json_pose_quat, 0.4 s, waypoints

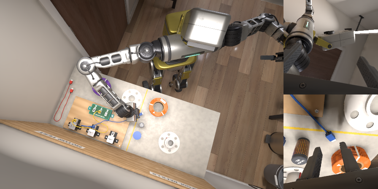R 305 -328 69, 6 36 -93, -99 16 0, 36. L 213 363 413, -11 -97 23, 32 19 93, 110. Base. Camera 423 -321 1187, -20 4 -98, 21 98 -1
{"right": {"position": [0.305, -0.328, 0.069], "rotation": [0.141, -0.636, 0.749, 0.119], "gripper": 0.036}, "left": {"position": [0.213, 0.363, 0.413], "rotation": [0.768, 0.617, 0.061, -0.162], "gripper": 0.110}, "base": [0.000, 0.000, 0.000]}

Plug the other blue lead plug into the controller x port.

{"right": {"position": [0.306, -0.327, 0.065], "rotation": [0.155, -0.648, 0.733, 0.136]}}
